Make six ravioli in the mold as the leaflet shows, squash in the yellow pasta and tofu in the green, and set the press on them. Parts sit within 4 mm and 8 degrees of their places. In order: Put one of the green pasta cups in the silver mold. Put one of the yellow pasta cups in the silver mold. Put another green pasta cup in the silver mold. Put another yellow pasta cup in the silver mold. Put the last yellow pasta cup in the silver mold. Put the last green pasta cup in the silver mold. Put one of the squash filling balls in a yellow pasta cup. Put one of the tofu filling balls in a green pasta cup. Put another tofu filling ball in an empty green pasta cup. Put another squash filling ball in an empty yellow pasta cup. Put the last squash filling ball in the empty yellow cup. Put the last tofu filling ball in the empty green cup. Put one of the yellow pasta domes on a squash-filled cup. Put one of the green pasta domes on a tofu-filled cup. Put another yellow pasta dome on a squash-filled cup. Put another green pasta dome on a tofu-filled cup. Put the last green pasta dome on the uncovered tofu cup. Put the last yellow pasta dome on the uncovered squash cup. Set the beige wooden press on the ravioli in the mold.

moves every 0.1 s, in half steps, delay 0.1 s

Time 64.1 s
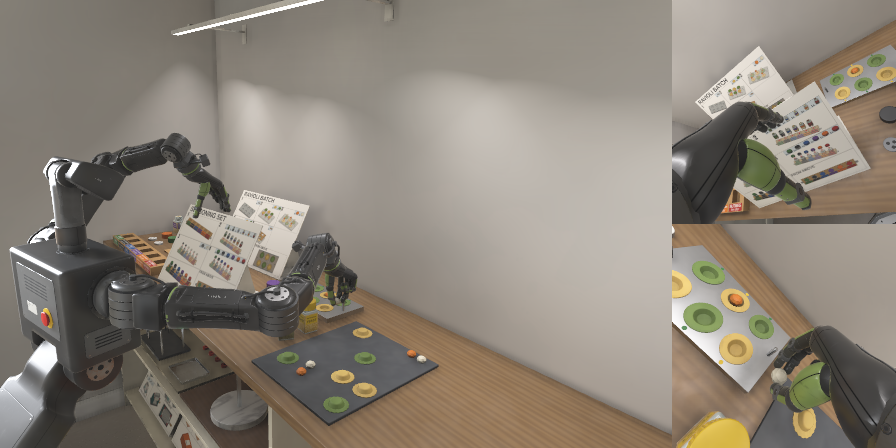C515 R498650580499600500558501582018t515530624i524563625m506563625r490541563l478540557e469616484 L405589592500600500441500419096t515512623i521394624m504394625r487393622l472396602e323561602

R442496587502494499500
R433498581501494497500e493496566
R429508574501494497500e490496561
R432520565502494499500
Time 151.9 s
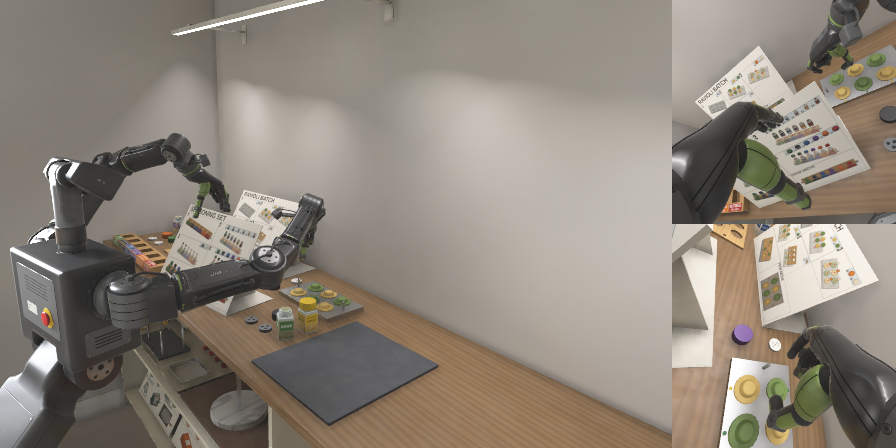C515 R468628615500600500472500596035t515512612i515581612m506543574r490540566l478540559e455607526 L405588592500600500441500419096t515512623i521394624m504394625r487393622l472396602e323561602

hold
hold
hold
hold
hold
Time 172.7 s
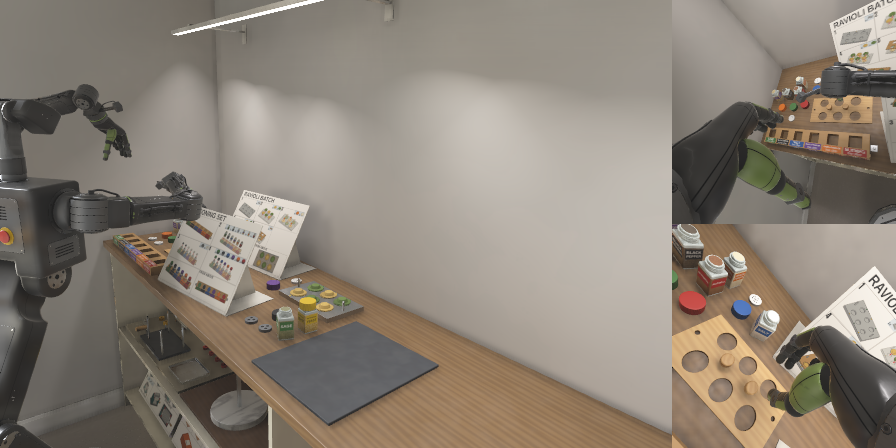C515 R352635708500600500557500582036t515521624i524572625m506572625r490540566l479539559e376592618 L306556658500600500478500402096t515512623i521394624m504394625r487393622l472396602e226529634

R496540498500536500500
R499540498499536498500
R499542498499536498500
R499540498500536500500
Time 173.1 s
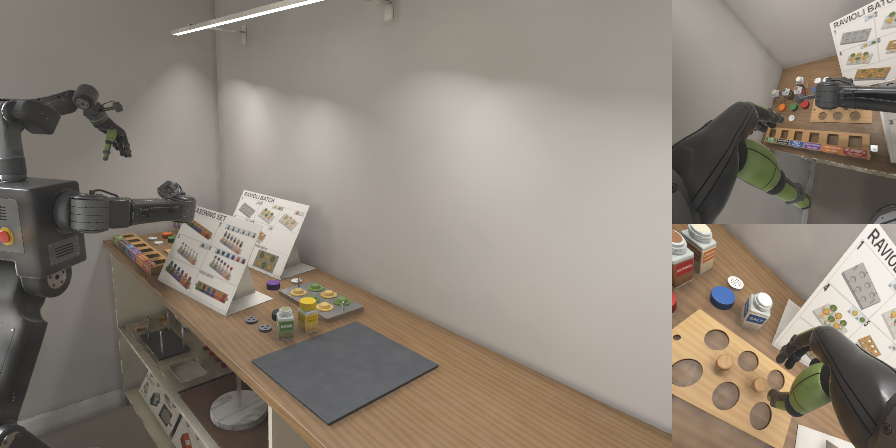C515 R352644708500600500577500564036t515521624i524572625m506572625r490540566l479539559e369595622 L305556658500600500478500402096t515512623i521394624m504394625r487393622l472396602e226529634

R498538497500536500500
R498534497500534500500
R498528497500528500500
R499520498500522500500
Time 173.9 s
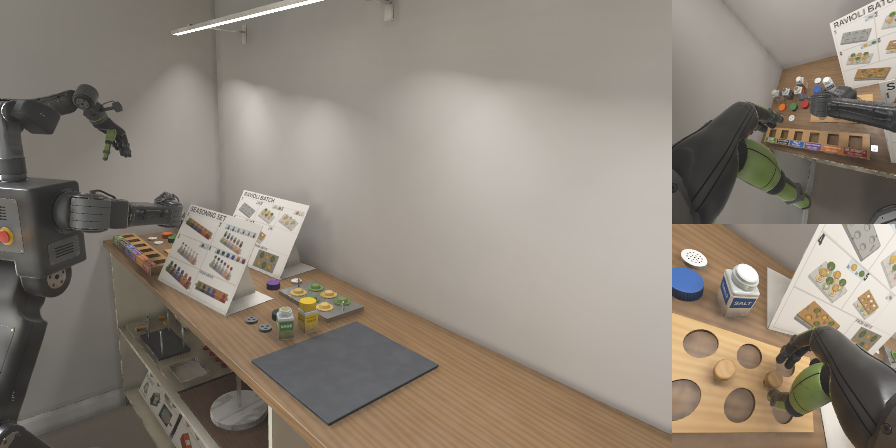C515 R352654708499600500592501538036t515521624i524572625m506572625r490540566l479539559e358600625 L305556658500600500478500402096t515512623i521394624m504394625r487393622l472396602e226529634

hold
R498508497499500498500
R498520494501500497500
R498530494
R501528497
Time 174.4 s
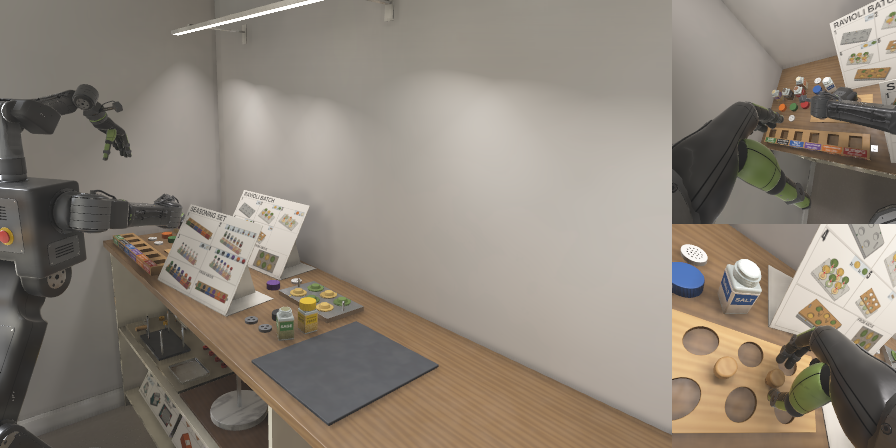C515 R352658707500600500592500538036t515521624i524572625m506572625r490540566l479539559e358602625 L305556658500600500478500402096t515512623i521394624m504394625r487393622l472396602e226529634

R501522497
R501514497t500505500i500495500m500495500
R499506498
R498502497t500505500i500495500m500495500
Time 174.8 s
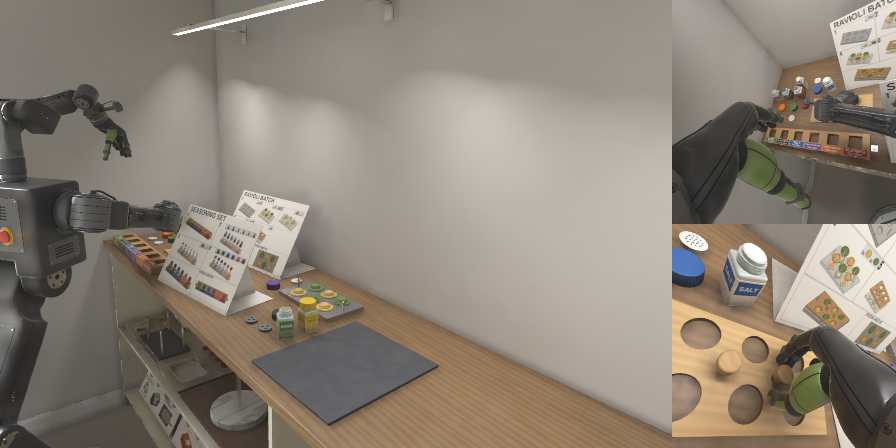C515 R352662707500600500592499538032t515523624i524570626m506570625r490540566l479539559e357604625 L305556658500600500478500402096t515512623i521394624m504394625r487393622l472396602e226529634

Rt500505500i500495500m500495500
Rt500505500i500495500m500495500
Rt500505500i500495500m500495500
Rt500506500i500494500m500495500
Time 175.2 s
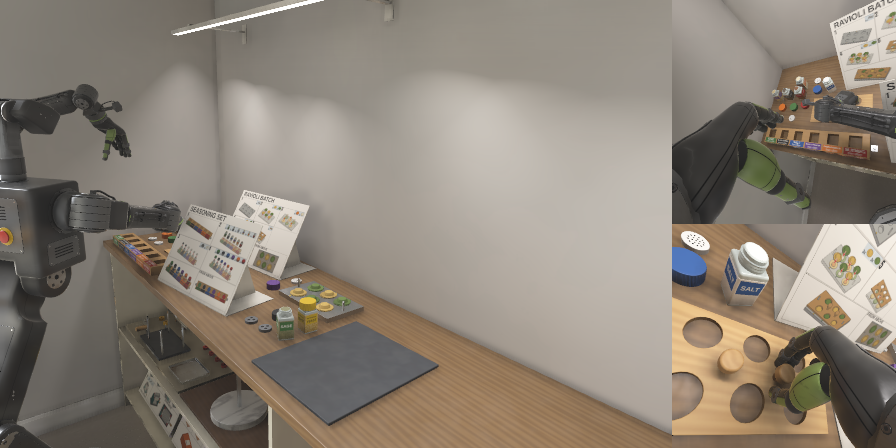C515 R352662707500600500592500539022t515526625i524563626m506563625r490540566l479539559e356604625 L305556658500600500478500402096t515512623i521394624m504394625r487393622l472396602e226529634

Rt500507500i500494500m500495500
Rt500508499i500494500m500495500
Rt500509499i500500499m500495500
Rt500504499m500495500
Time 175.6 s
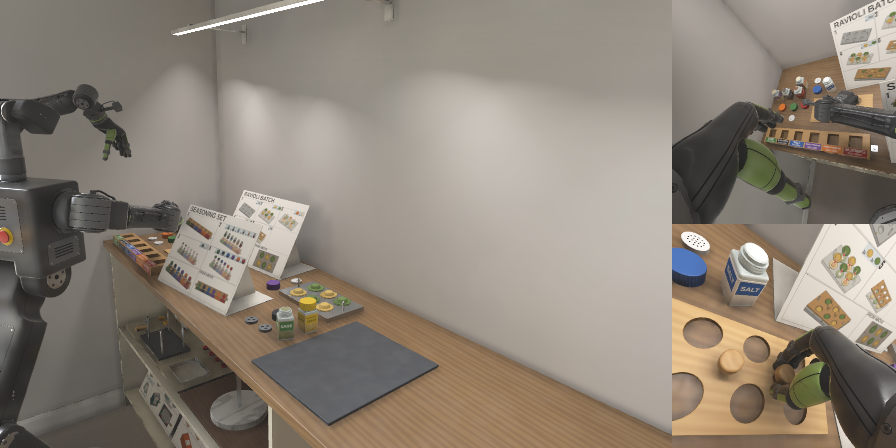C515 R352662707500600500592500538013t515531625i524559626m506558626r490540566l479539559e357604625 L305556658500600500478500402096t515512623i521394624m504394625r487393622l472396602e226529635

R501502497499500498500t501507498i499495499m500498499
Rt502516494i498489497m499494496r500500498l500500498
Rt503526490i497485495m499490494r501500497
R501500497t503526490l501500497
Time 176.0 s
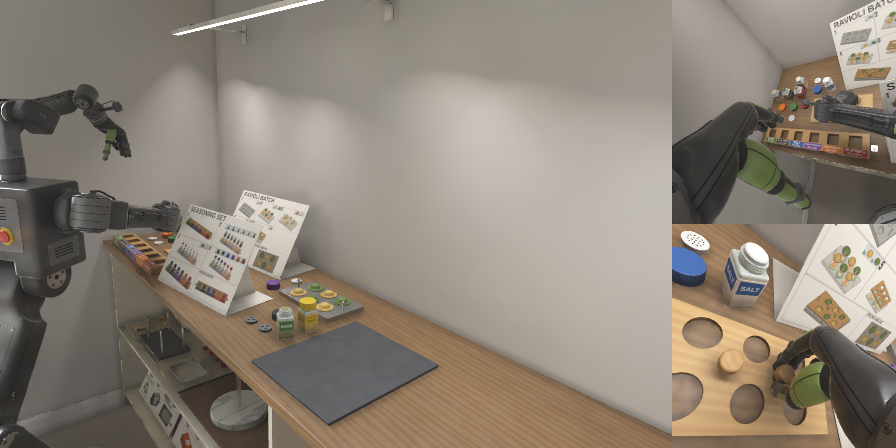C515 R352662707501600500592499539009t515533624i524557625m506555625r490540564l478539558e356604625 L305556658500600500478500402096t515512623i521394624m504394625r487393622l472396602e226529634

R501488497501500502500t502522492i498488496m500492496r500500497l501501497
R502472496t502520494i499490497m500493497r500500497
R501448497504500502500t502518494r500500497l501501498e518472503
R498426497504500502500t502517495i498491497m500494497r500500497l500500498
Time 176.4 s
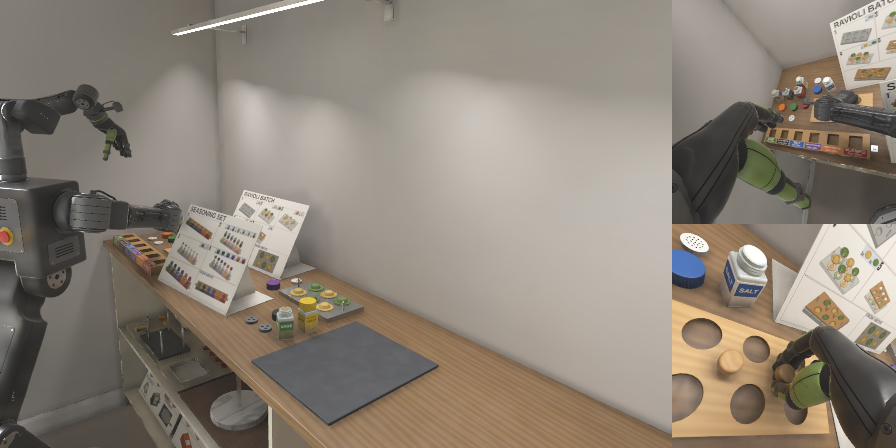C515 R352657708499600501592500539009t515533624i525558626m506556625r490540561l479540555e359601625 L306557658500600500478500402096t515512623i521394624m504394625r487393622l472396602e226529634

R500406496504500502500t502516495l500500498
R499392498504500502500t502515495r500501497l500500498
R505388508t501515496l500501498
R512392518501500502500t501514496m499495498
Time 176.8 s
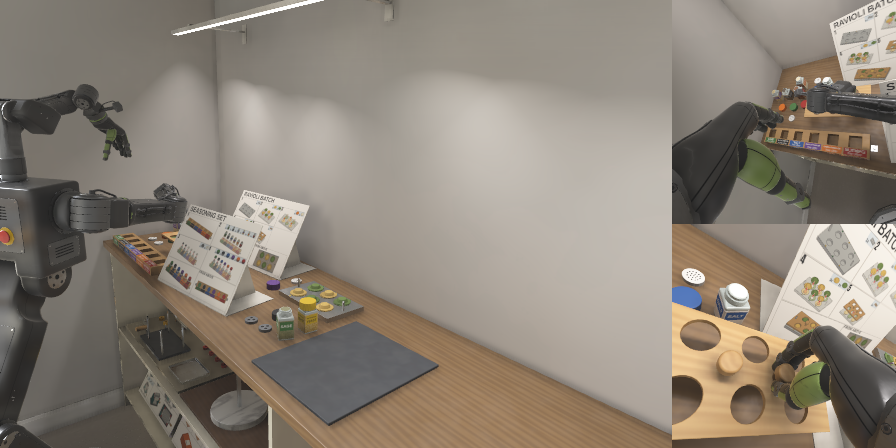C515 R352639708498600503592500539009t515533624i525558626m506556625r490540558l479540553e362591625 L305556658500600500478500402096t515512623i521394624m504394625r487393622l472396602e226529634

R525408531i498491497r499501499l500501499
R538424540l500501499
R560440516500500500500r499501499
R582454480r500501499e554478480
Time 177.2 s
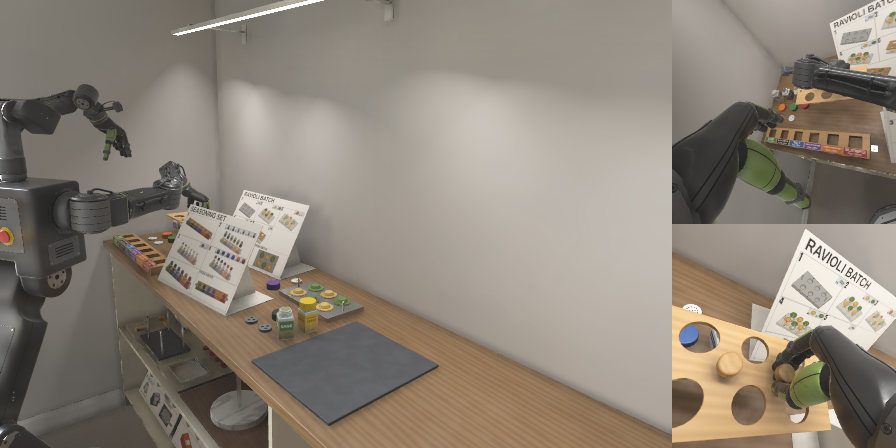C515 R359620715498600503592501538009t514533624i525558626m506556625r490541557l478542551e356581628 L305556658500600500478500402096t515512623i521394624m504394625r487393622l472396602e226529634

R596466450e602492458
R595474434e608498450
R591482427
R585484426
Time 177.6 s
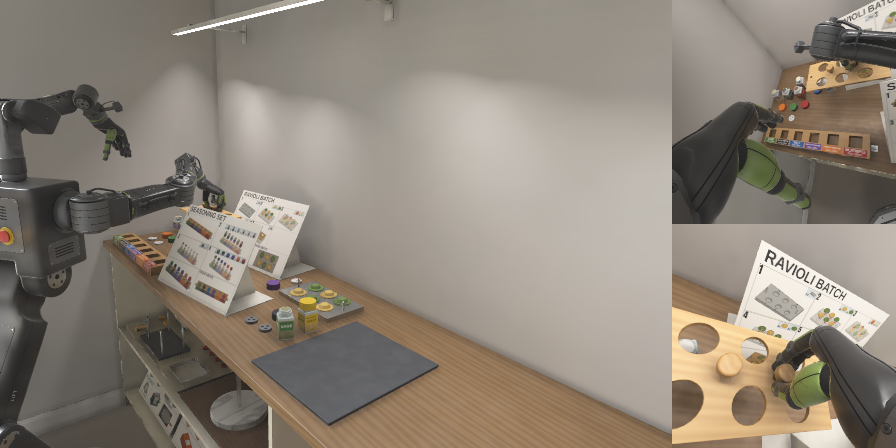C515 R379614705498600503592501538009t514533624i525558626m506556625r490542556l478542551e379580617 L306556658500600500478500402096t515512623i521394624m504394625r487393622l472396602e226529634

R581484426
R581484426500500500500
R581484426
R583484425e557502430
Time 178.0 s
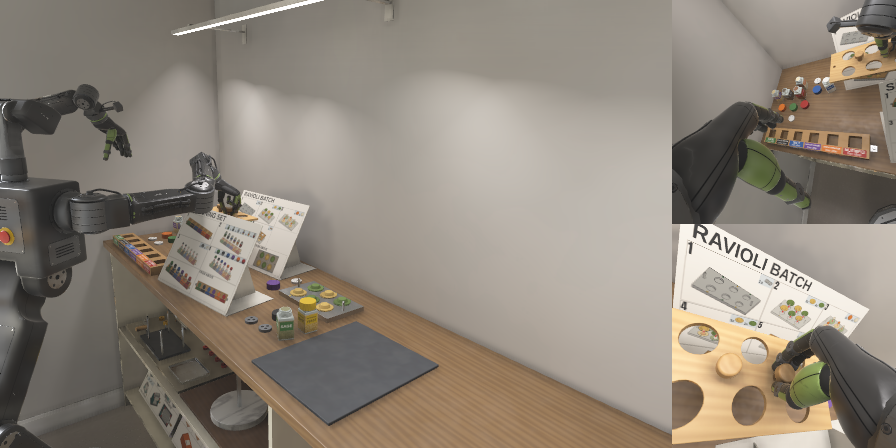C515 R398612689498600503592501538009t514533624i525558626m506556625r490542556l478542551e396582602 L306556658500600500478500402096t515512623i521394624m504394625r487393622l472396602e226529634

R580486425e553496423
R580484425
R580484425
R580486425500500500500
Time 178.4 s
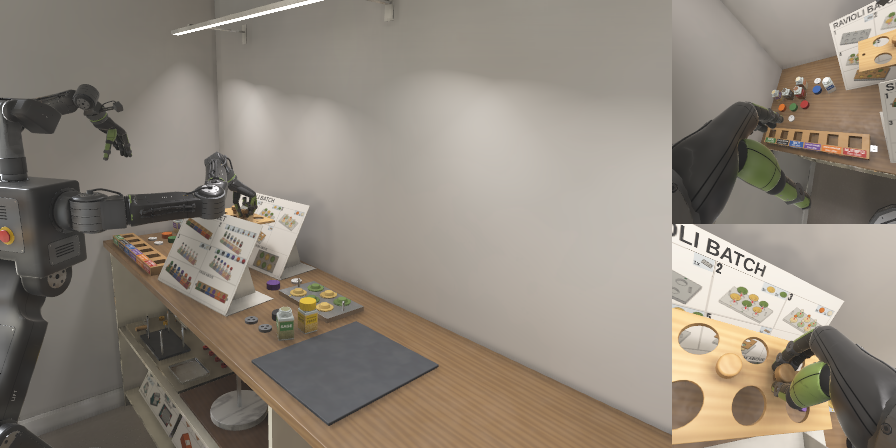C515 R416610674497600503592501538009t514533624i525558626m506556625r490542556l478542551e406581585 L306556658500600500478500402096t515512623i521394624m504394625r487393622l472396602e226529635

R580486425
R579486423
R578486421
R578486421
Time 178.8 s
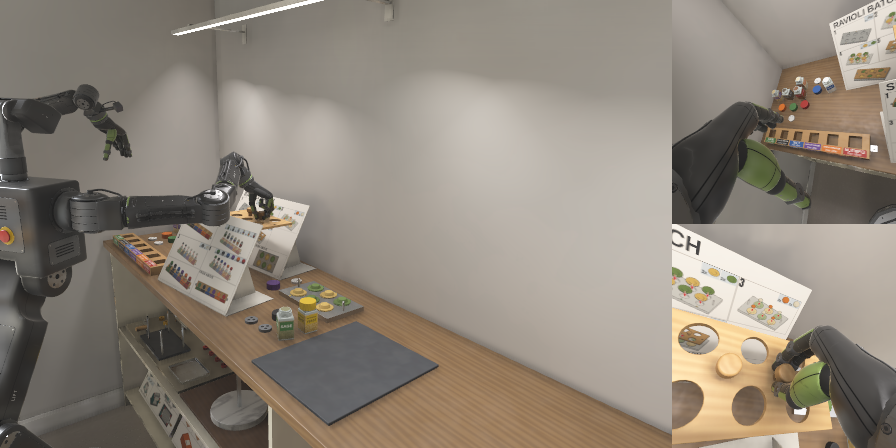C515 R434608658497600503592501539009t514533624i525558626m506556625r490542556l478542551e412582569 L306556658500600500478500402096t515512623i521394624m504394625r487393622l472396602e225529635

R578488421t503514496i497490497r500501500
R577490420
R575492421
R575498421
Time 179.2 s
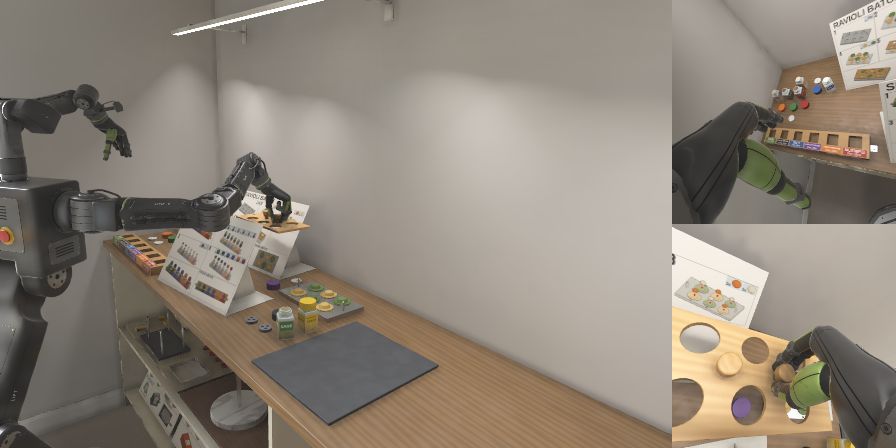C515 R452607641497600503592502539009t515533624i524558626m505556625r490543556l478542551e414582556 L306556658500600500478500402096t515512623i521394624m504394625r487393622l472396602e225529635

R575508421
R573520422
R570534424
R566546429501502497500
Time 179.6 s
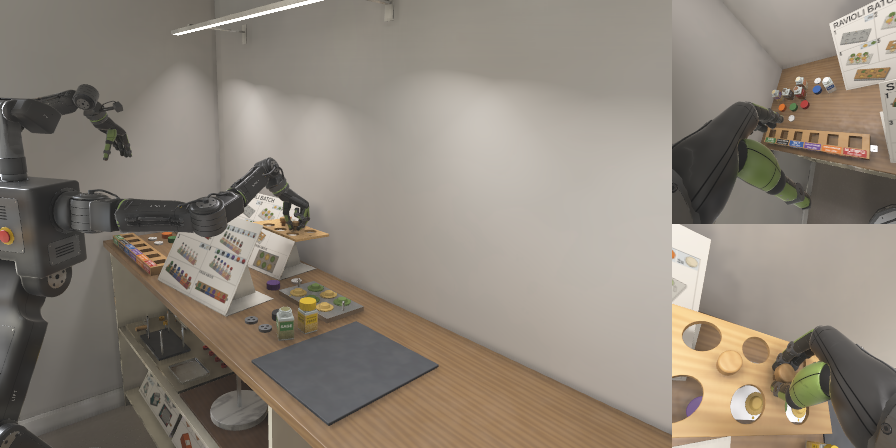C515 R469610624496600503592502539009t515533624i524558626m505555625r490543556l478542551e414582545 L306556658500600500478500402096t515512623i521394624m504394625r487393622l472396602e225529635

R562556434
R558564439
R556570443
R554572444
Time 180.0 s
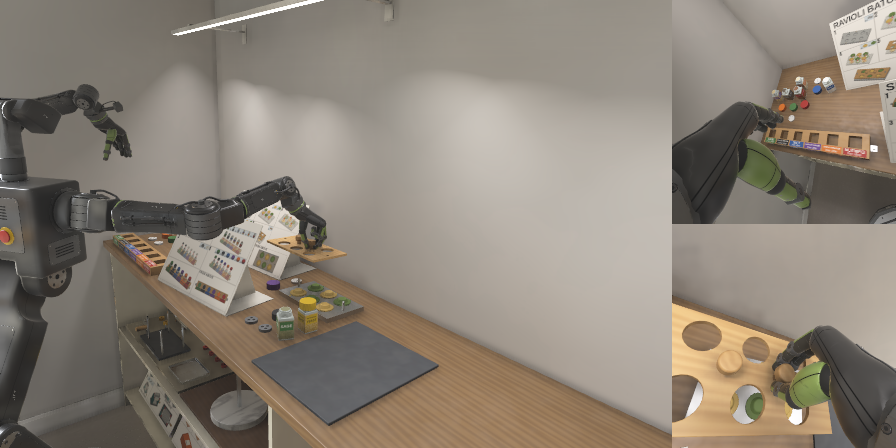C515 R483625611497600503593501538009t515533625i524558626m505555625r490543556l478542551e413582539 L306556658500600500478500402096t515512623i521394624m504394625r487393622l472396602e225529635

R547570451
R536566460
R521552477t501514496i498489496m501496498
R507536488
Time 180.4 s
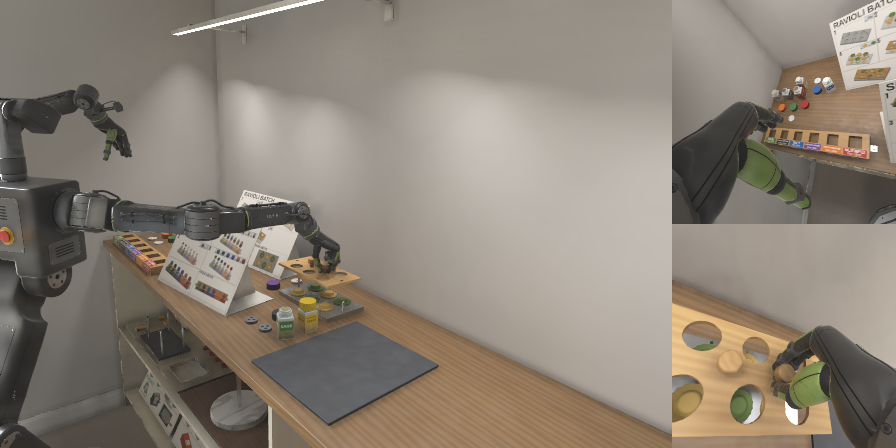C515 R493640601497600503593501538009t515533625i524558626m505555625r490543556l478542551e413584540 L306556658500600500478500402096t515512623i521394624m504394625r487393622l472396602e225529635

R498518497
hold
hold
hold
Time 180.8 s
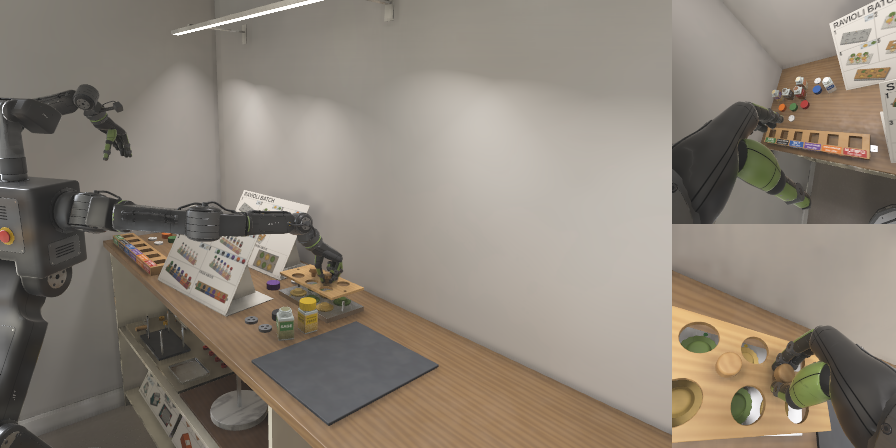C515 R494644600498600503593501538009t515533625i525558626m507556625r490543556l478542551e413584540 L306556658500600500478500402096t515512623i521394624m504394625r487393622l472396602e225529635

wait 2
R496492500500498500500
hold
R496492500
hold
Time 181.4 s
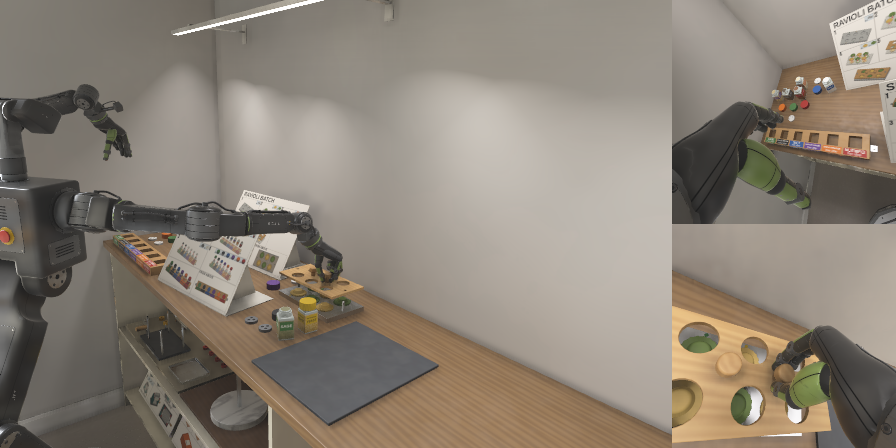C515 R493644601498600503592501538009t515533625i525558626m507556625r490543556l478542551e413584540 L306556658500600500478500402096t515512623i521394624m504394625r487393622l472396602e225529635

hold
R494510499499506498500
R493522500498510497500
R494520502
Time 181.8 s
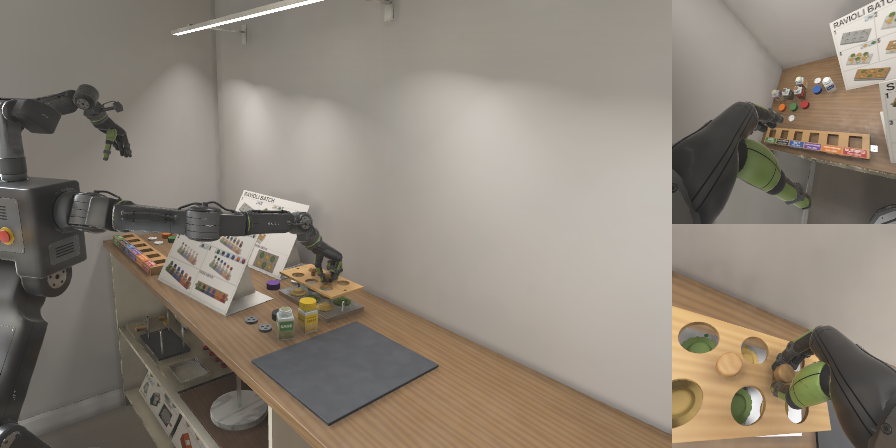C515 R493646601498600503593501536009t515533625i525558626m507556625r490543556l478542551e413585541 L306556658500600500478500402096t515512623i521394624m504394625r487393622l472396602e225529635

R496510498
R496502498
hold
hold
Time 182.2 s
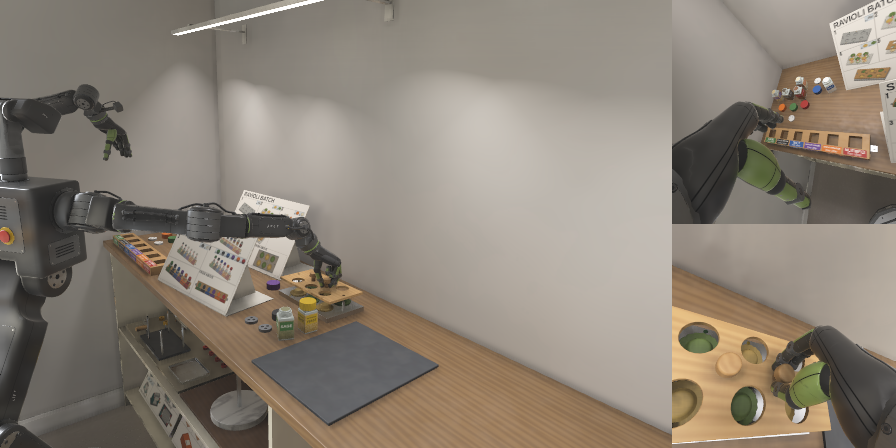C515 R493649601499600502594500534009t515533625i525558626m507556625r490543556l478542551e413585541 L306556658500600500478500402096t515512623i521394624m504394625r487393622l472396602e225529635

hold
hold
R496496498
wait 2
R496496498
hold
R496496498500502500500
R498498497
R496502498
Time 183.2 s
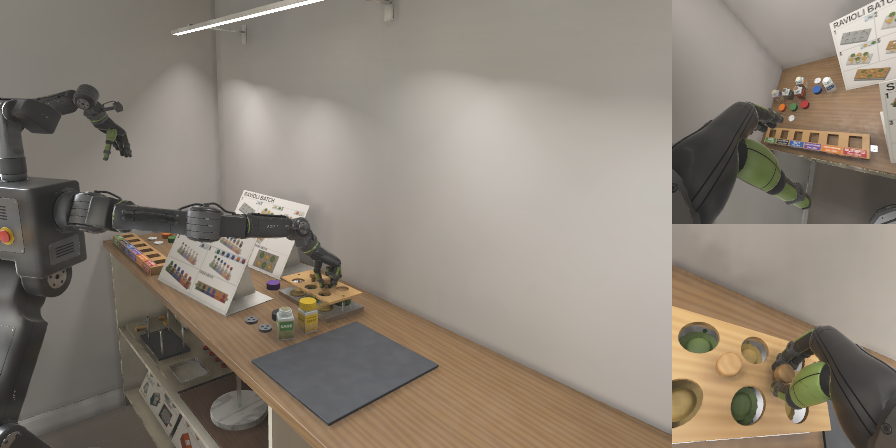C515 R493649601499600502594500533009t515533625i525558626m507556625r490543556l478542551e413585541 L306556658500600500478500402096t515512623i521394624m504394625r487393622l472396602e225529635

R496504498
R497504499
R497506499
R496506498
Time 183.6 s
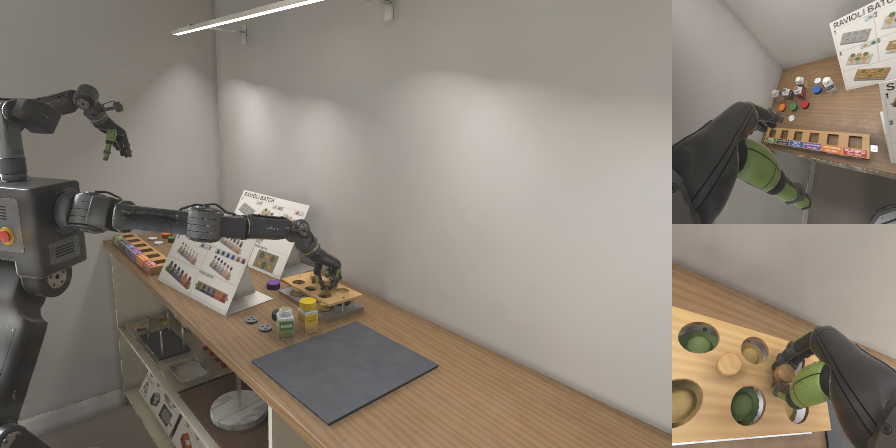C515 R493652601499600502594500534009t515533625i525558626m507556625r490543556l478542551e413586541 L306556658500600500478500402096t515512623i521394624m504394625r487393622l472396602e225529635

R498506497
R498504497503500501500t501514496i497489496m500497499
R496502498
hold
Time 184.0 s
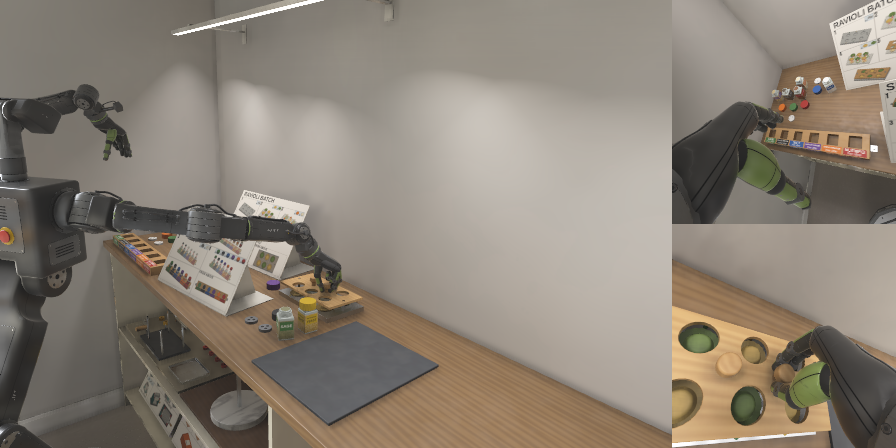C515 R493653601499600503594500533009t515533625i524558626m507556625r490543556l478542551e413586542 L306556658500600500478500402096t515512623i521394624m504394625r487393622l472396602e225529635

hold
hold
R494500499
R494506499
R497510499
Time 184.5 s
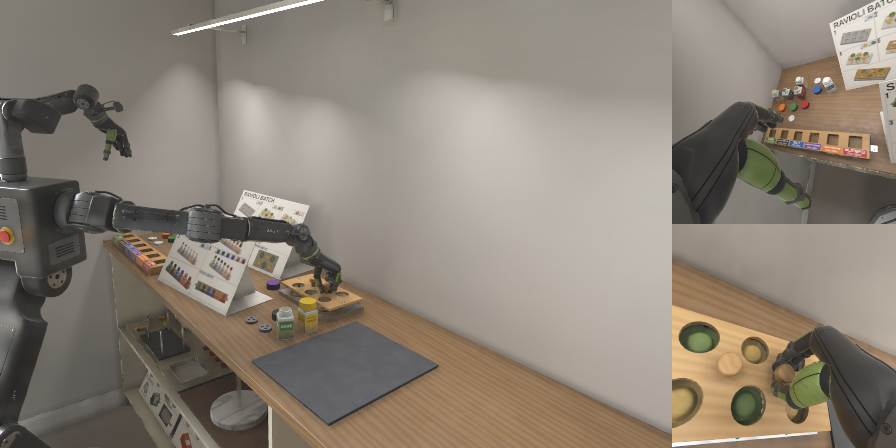C515 R493654601499600503594500534009t515533625i524558626m507556625r490543556l478542551e413586542 L306556658500600500478500402096t515512623i521394624m504394625r487393622l472396602e225529635

R497510499
R496508500
R494504499
R496502498
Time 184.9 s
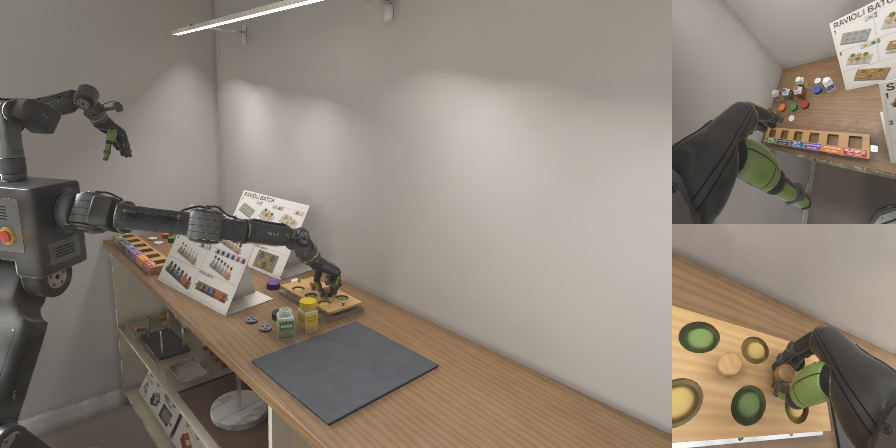C515 R493657601499600503594500534009t515533625i524558626m507556625r490543556l478542551e413587543 L306556658500600500478500402096t515512623i521394624m504394625r487393622l472396602e225529635

R496500498t501510497i498491497
Rt500504499i499497499m500499499
R496494498t500499500i500501500m500501500
Rt500497500i500504500m500504500
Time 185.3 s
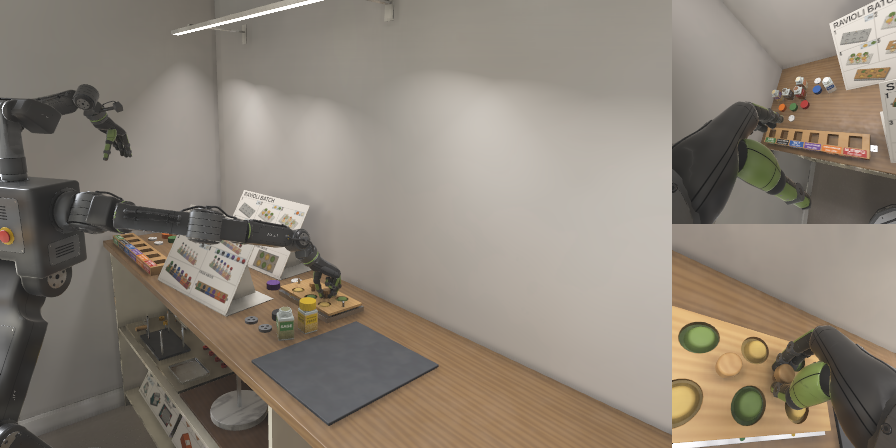C515 R493658601499600503594500534011t515531625i525559626m507557625r490543556l478542551e413587543 L306556658500600500478500402096t515512623i521394624m504394625r487393622l472396602e225529635

Rt500495500i500505500m500505500
Rt500487499i501515499m500517500r500498503l500498504
R497492499i499513499m500514500r500497504l500499503
R497480499t500495500i499508499m500509500r500498506l501498506
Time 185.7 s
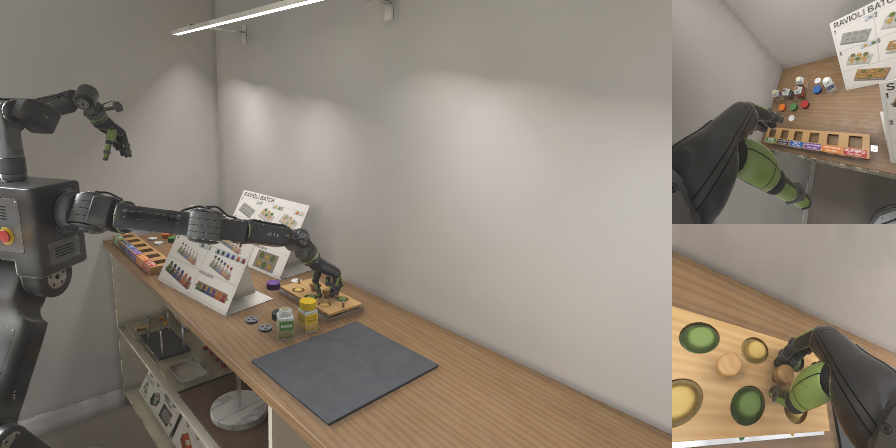C515 R493657601499600503594500533036t515521624i525571625m507571625r490541559l478540554e413587543 L306556658500600500478500402096t515512623i521394624m504394625r487393622l472396602e225529635

R496460498t500499500i499503500m500503500l500500503
R496430498t501489500i500513500m500513500l500500503
R492408498t500476500i500525500m500525500r500500502l500500502
R477398491t501471499i500529499m500530500r500500502
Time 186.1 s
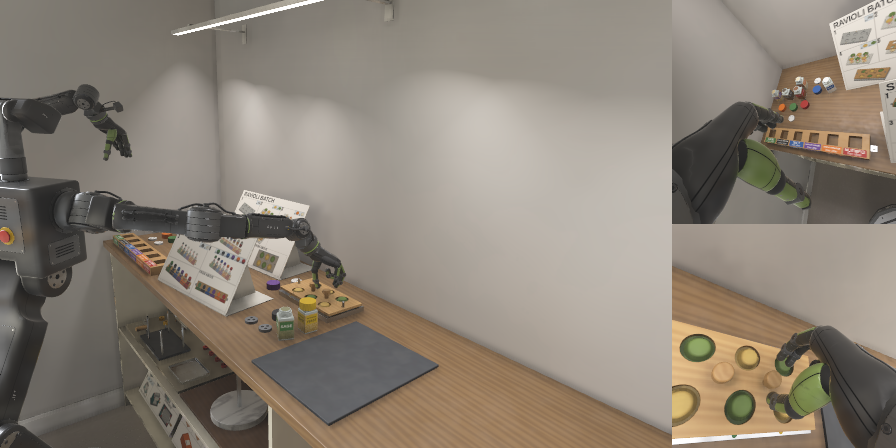C515 R492641601499600503594500533073t515504625i524592626m507591626r490540563l478540558e413584539 L306556658500600500478500402096t515512623i521394624m504394625r487393622l472396602e225529635

R460402485t500479498r500500502
R434424478r500500502l501500501
R419450474
R427470476500500500500l500499501e478480440
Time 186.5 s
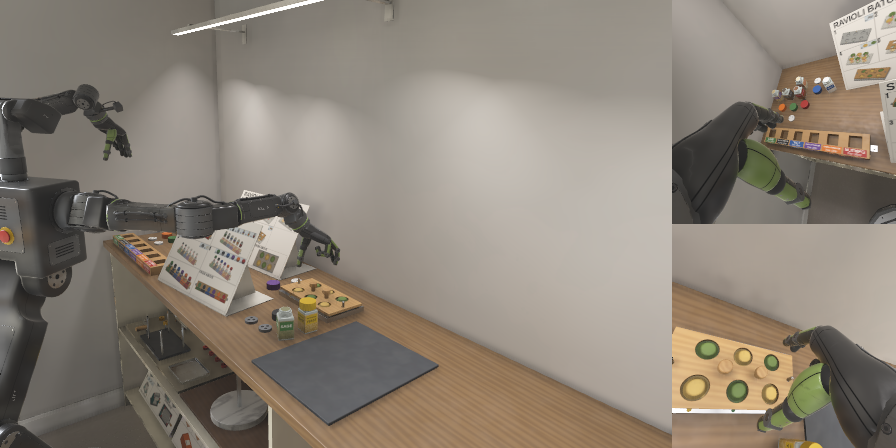C515 R479627596499600503594499533096t515488623i524605624m507606625r490540566l479540559e409577525 L306556658500600500478500402096t515512623i521394624m504394625r487393622l472396602e225529635

R447484484l500499501e485492462
R471494492
hold
hold
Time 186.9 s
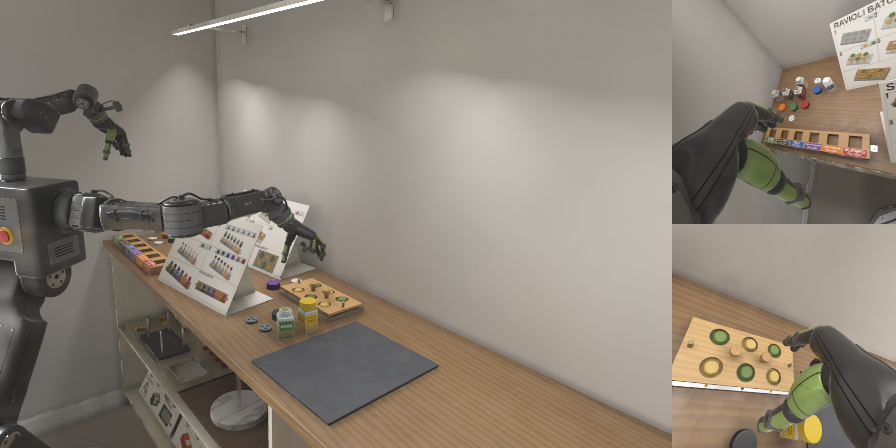C515 R474626594499600503594500533096t515488623i524605624m507606625r490540566l479539560e407576520 L306556658500600500478500402096t515512623i521394624m504394625r487393622l472396602e225529635

hold
hold
hold
hold
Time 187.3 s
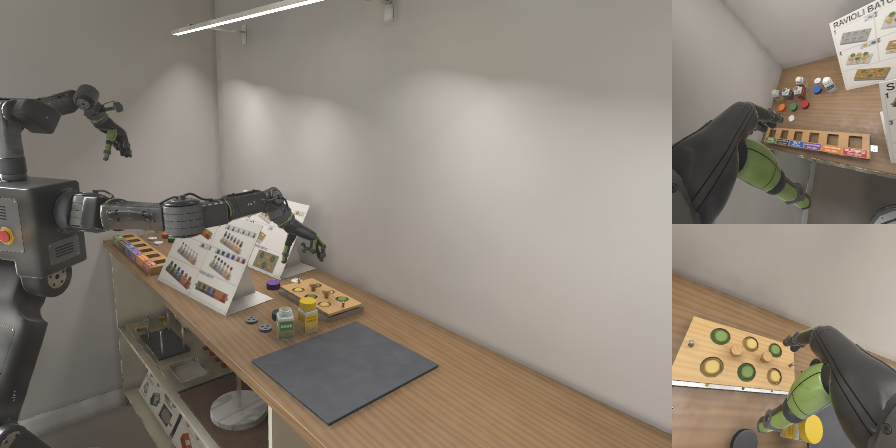C515 R474626595499600503594500533096t515488623i524605624m507606625r490540566l479539560e407576520 L306556658500600500478500402096t515512623i521394624m504394625r487393622l472396602e225529635

hold
R497498499
hold
hold
